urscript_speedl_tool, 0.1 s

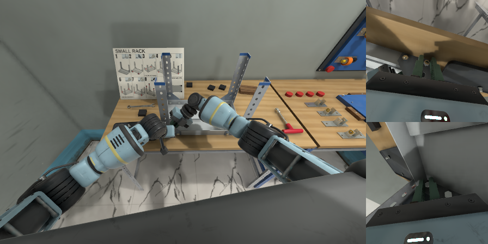R -74 553 432, -68 69 -24, 71 70 0, 12. L -80 555 393, 12 89 43, -99 13 1, 18. Base. Head -10 49. Camera 576, 0 75 66, 100 0 0

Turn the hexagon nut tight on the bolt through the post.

speedl(in_tool([0.000, 0.000, 0.000, 0.00, 0.00, 0.00]), a=5) # right
rq_move(255) # right
speedl(in_tool([-0.014, 0.011, -0.009, 1.15, -0.01, -0.64]), a=5) # left
rq_move(213) # left
set_base([0.000, 0.000, 0.00])
set_head([0.00, 0.00])
